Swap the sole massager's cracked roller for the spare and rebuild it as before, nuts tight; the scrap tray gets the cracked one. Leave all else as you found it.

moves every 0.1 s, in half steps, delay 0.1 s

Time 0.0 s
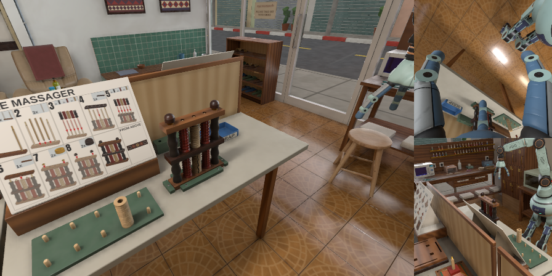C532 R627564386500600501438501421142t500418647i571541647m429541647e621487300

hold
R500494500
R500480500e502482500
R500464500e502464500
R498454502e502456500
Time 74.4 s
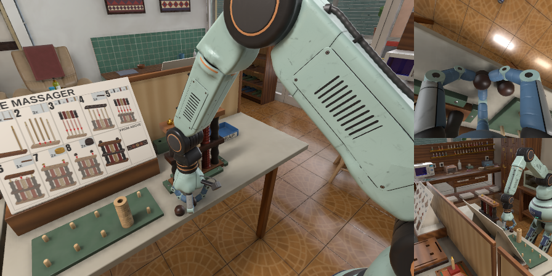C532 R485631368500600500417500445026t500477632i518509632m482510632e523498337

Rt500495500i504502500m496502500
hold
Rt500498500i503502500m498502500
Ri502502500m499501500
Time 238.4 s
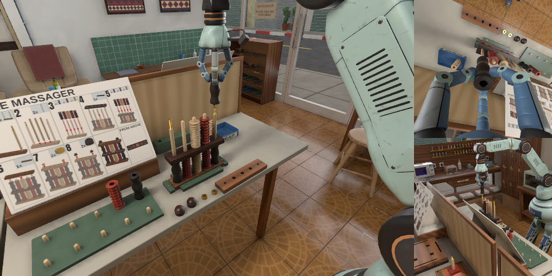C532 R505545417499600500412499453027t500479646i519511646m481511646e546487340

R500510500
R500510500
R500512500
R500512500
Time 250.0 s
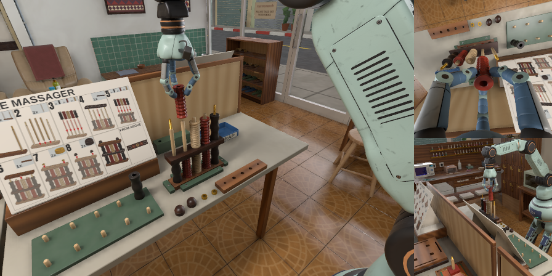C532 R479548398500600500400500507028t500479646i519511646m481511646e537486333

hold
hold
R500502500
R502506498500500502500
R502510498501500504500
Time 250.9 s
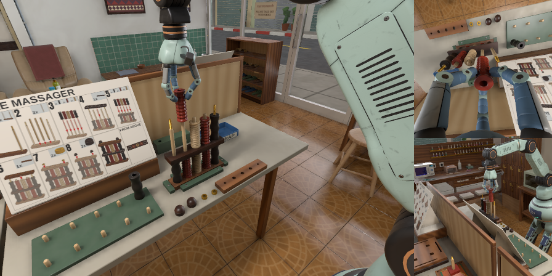C532 R480551397498600500400498507028t500479646i519511646m481511646e538485332

R500510500
R500512500
hold
hold
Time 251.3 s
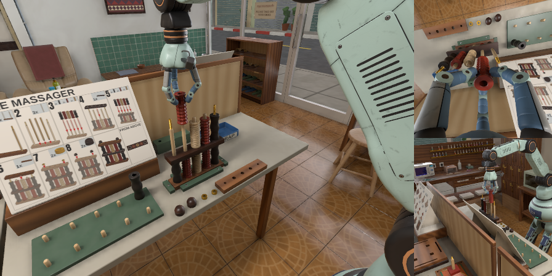C532 R480553397498600500400498507028t500479646i519511646m481511646e538485332

hold
R500526498
R500554498
R500574500
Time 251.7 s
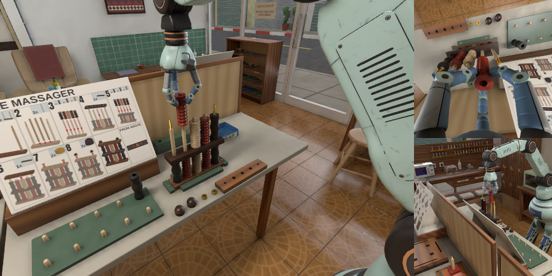C532 R480555397498600500400498507028t500479646i519511646m481511646e538485332

R500580500
R500574500
R500562500
R500544500
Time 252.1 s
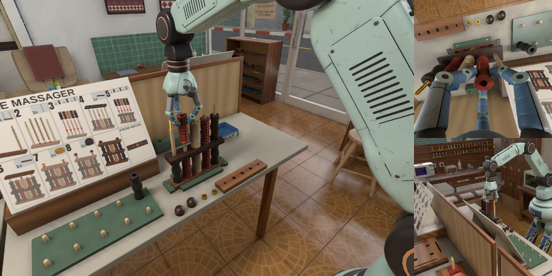C532 R480572397498600500400498507028t500479646i519511646m481511646e537487334

R500528498t500508497i489493495m512493494
R500514498t500503499i496498498m504498498
Rt500499500i501501500m499501500
Rt500497500i503502500m498502500
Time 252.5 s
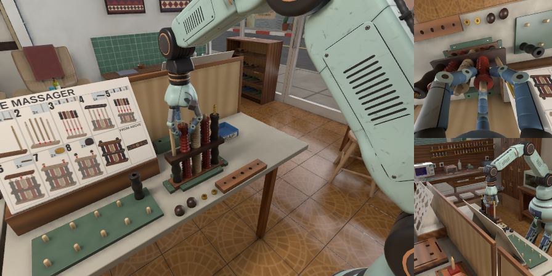C532 R480579397498600500400498507028t500478646i519512646m480511646e536489336

Rt500496500i504502500m497502500
hold
Rt500498500
Rt500498500
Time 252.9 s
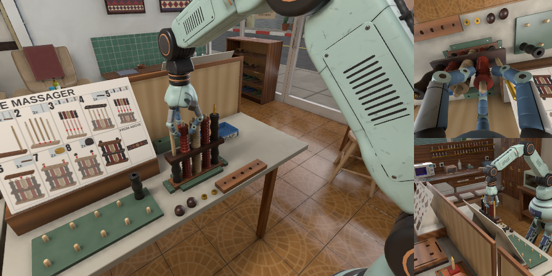C532 R480579397498600500400498507036t500475646i523514646m477513646e536489336

Rt500498500i501500500m499501500
hold
Rt500499500
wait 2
R500472500
R500444500
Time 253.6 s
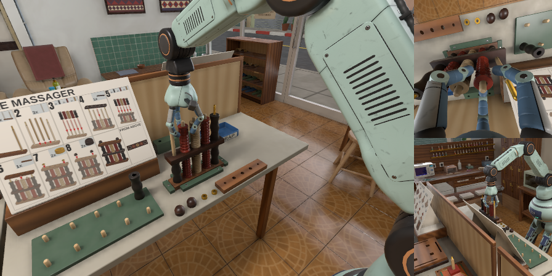C532 R480576397498600500400498507040t500472646i524514646m476514646e536488335

R502428500
R498426500
R489432496500502500500i501500500
R476446485500504500500
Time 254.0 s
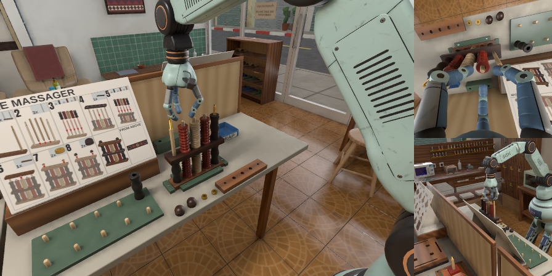C532 R480562397498600501400498507040t500472646i524514646m476514646e538486333

R451470471500506498500
R429492456500508498500
R411514447500510498500
R407528445500510500500
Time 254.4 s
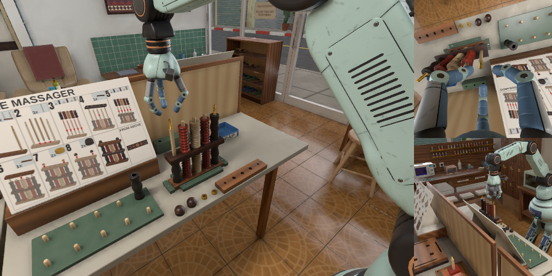C532 R465558388499600501401499514040t500472646i525514646m476514646e531489331

R411546447498510500500
R418560450498508500500
R431578456500508500500
R444592464500510500500
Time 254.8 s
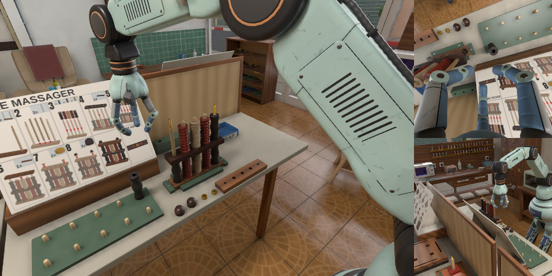C532 R447571377500600500402500520040t500472646i525514646m476514646e519497330

R462602477500510500500
R478600487500508500500
R491582493
R498556498500502502500
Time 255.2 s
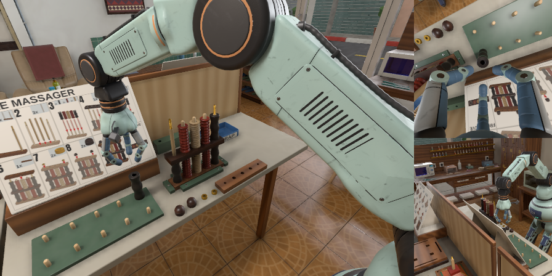C532 R441590374501600500403501526040t500472646i525514646m476514646e513503331

R500528500
hold
R500500500
hold
hold
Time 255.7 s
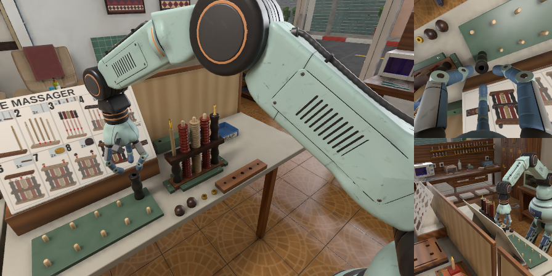C532 R441595374500600500404500526040t500472646i525514646m476514646e512505332

hold
R502522500
R502544502
R502550502
R502544502500502500500
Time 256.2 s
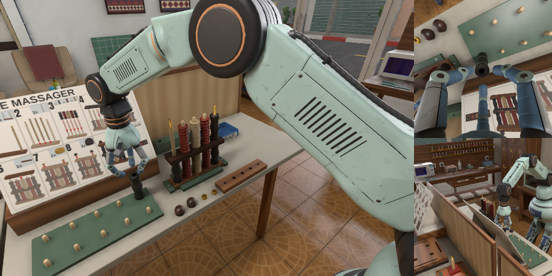C532 R441599374500600500404500526040t500472646i525514646m476514646e511507332

R502536500
R500526500
R500514500
R500504500
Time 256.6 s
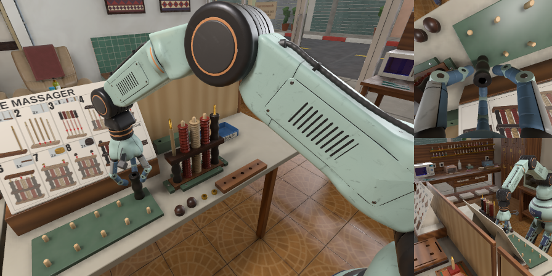C532 R442607374500600500404500527040t500472646i525514646m476514646e509510333

hold
Rt500504500i497498500m504498500
hold
R500502500t500504500i497498500m504498500
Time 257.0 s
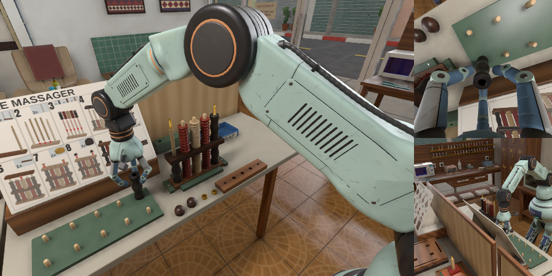C532 R442608374500600500404500527037t500474646i524513646m477514646e509510334

Rt500504500i496498500m504497500
Rt500504500
Rt500499500i496498500m500499500
Rt500503499i497498499m504498498
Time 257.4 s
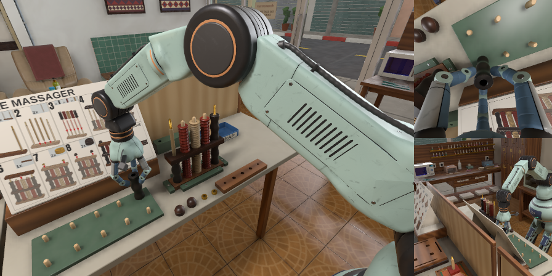C532 R442608374500600500404500527031t500477647i520512647m480512647e509510334

Rt500508497i491495496m510494495
Rt500513495i487493494m515492493
Rt500509496i490494495m511494495
hold
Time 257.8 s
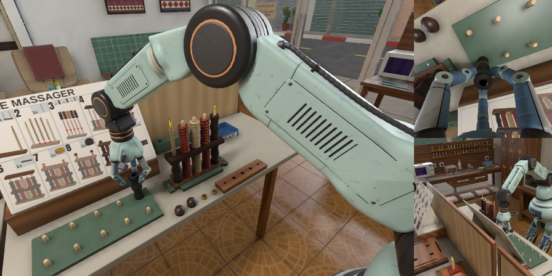C532 R442608374500600500404500527028t500478646i519511646m481511646e509510334

hold
R500490500
R500478500
R500458500
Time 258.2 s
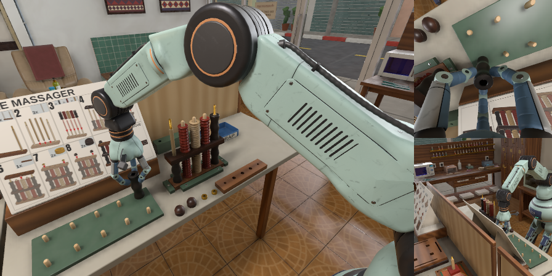C532 R442607374500600500404500527028t500478646i520511646m481511646e510510333

R500440500
R502416502
R507398505
R518384511i489494495m511493495
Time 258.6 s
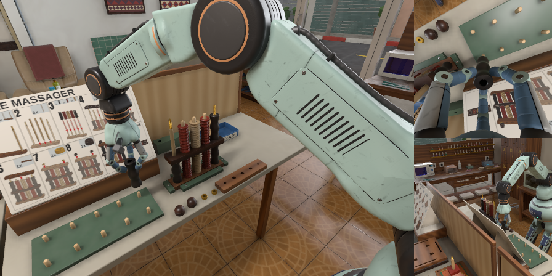C532 R442592374500600500404499527028t500478646i520511646m481511646e512505332

R527382518t500510496i487493494m513492494
R538382525t500512495i486492493m514491493
R547388529i485491492m515490492
R558392536
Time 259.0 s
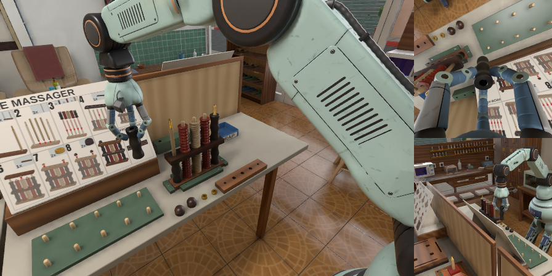C532 R449566378499600500404499527027t500478646i519511646m481511646e519496330

R564402539
R571408542
R569416542
R558440536498498498500
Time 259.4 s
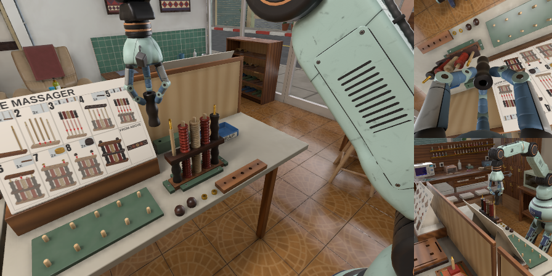C532 R463545387499600500404499527027t500478646i519511646m481511646e528490331

R542470526
R522504515
R509526505
R502522500
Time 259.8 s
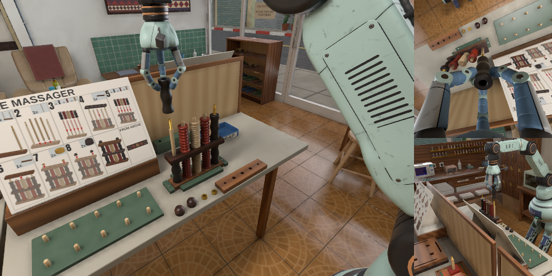C532 R471541392500600499403500526027t500478646i519511646m481511646e533488332

R500508500
hold
hold
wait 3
R500504500
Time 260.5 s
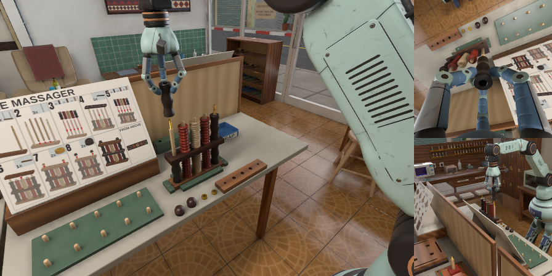C532 R471543392500600499404500526027t500478646i519511646m481511646e533488332

R502508498502500500500
R501510496
R499510496
R500510498
